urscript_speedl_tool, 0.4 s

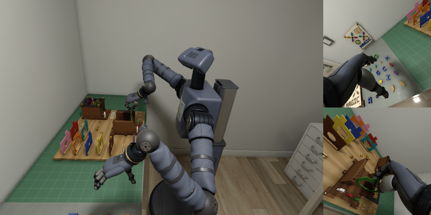R -160 580 1060, -8 94 34, -100 -6 -7, 0, tips 15 41 124, 24 54 125, 7 54 125, -10 42 56, -22 42 51. L -121 538 442, 0 100 0, 100 0 4, 96, tips 15 12 123, 21 -106 124, 4 -106 125, -13 -107 122, -28 -104 102. Base. Camera 784, 3 46 89, 100 -7 0

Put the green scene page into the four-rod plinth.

speedl(in_tool([0.046, -0.009, 0.118, 0.01, -0.02, 0.01]), a=5) # right
rq_move(255) # right
set_thumb([0.000, 0.000, 0.000]) # right
set_index([0.000, 0.000, 0.000]) # right
set_middle([0.000, 0.000, 0.000]) # right
set_ring([0.000, 0.000, 0.000]) # right
set_little([0.000, 0.000, 0.000]) # right
speedl(in_tool([0.000, 0.000, 0.000, 0.00, 0.00, 0.00]), a=5) # left
rq_move(0) # left
set_thumb([0.000, 0.000, 0.000]) # left
set_index([0.000, 0.000, 0.000]) # left
set_middle([0.000, 0.000, 0.000]) # left
set_ring([0.000, 0.000, 0.000]) # left
set_little([0.000, 0.000, 0.000]) # left
set_base([0.000, 0.000, 0.000])
